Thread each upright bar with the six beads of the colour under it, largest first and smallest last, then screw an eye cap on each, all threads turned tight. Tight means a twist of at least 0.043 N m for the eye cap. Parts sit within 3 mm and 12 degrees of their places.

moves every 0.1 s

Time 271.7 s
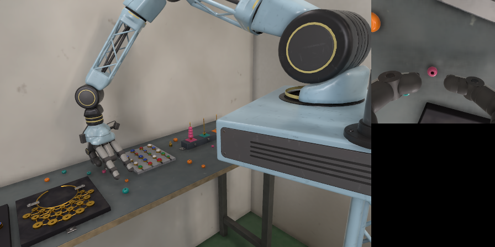C518 R416605462500600500580500440027t500473658i530625657m500524661r470625657e492448462

hold
R500500500
R500503500t500504500m500496500
R501509500t500505500m500494500
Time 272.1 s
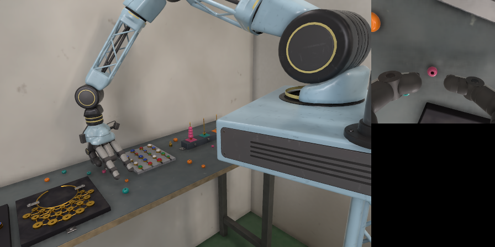C518 R416605462500600500580500440026t500474658i530625657m500523661r470625657e492448463

R500514500500499500500t500505500
R500512500t500504500m500494500
R500507500t500503500m500494500
Rt500503500m500494500
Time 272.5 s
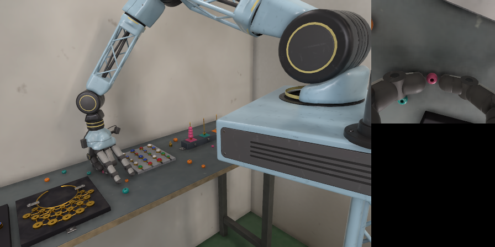C518 R416609462500600500580500441015t500478658i530625657m500517661r470625657e490451463

Rt500504499m500494499
Rt500504499m500494499
Rt500501499m500498499
Ri500498502m500497498r500498501
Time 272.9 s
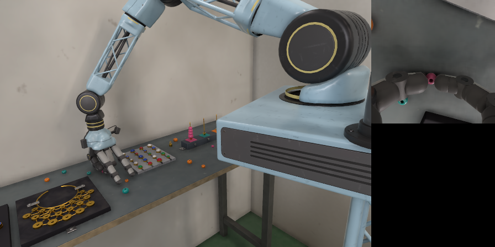C518 R416609462500600500580500440007t500481658i530625657m500512661r470625657e490451463

Rt500502498i500493506m500495497r500493506
R500499500m500496498r500493506
R501491501500501500500t500504498i500493506m500494497r500492506
R505482502500502500500i500492506r500492506
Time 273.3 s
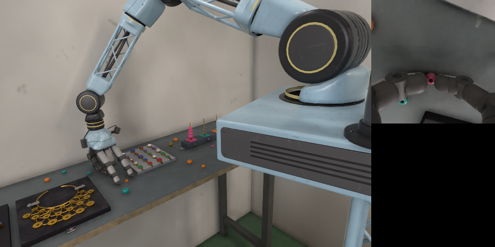C518 R416609463500600500580500440007t500481658i530619662m500511660r470618663e491451463

R518472510500505500500i500492506r500492506
R533469517500509500500i500492506r500492505
R543469524500512500500i500492505r500492505
R547472525500513500500i500493505r500492505
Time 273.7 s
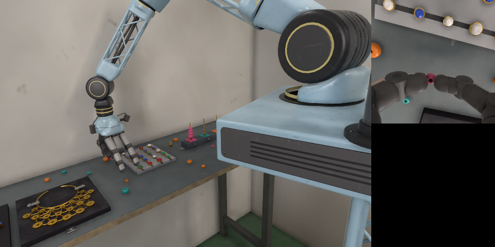C518 R426597469500600500573501432007t500481658i530610669m500511660r470608669e501439464

R548475526499514499500i500496503r500492505
R549477527499515499500i500496502r500492504
R549479527500515499500i500501499r500493504
R549480527500515500500
